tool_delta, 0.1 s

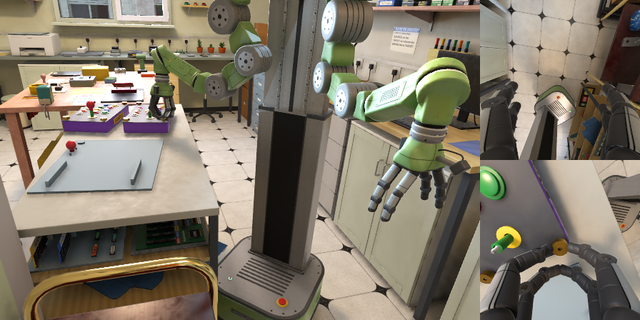R -323 420 1353, -4 99 -13, 94 -1 -34, 17, tips 18 -16 145, 18 17 146, -18 4 140, -18 -4 140. L 365 356 589, 0 100 0, -93 0 -37, 126, tips 18 74 147, 18 -74 147, -18 -74 147, -18 74 147. Base. Camera 494, 1 41 91, 100 -3 0

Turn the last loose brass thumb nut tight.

R502491499509500558485t500541470i500445452m500459465r500539464 L500500500500500500500 B500500500
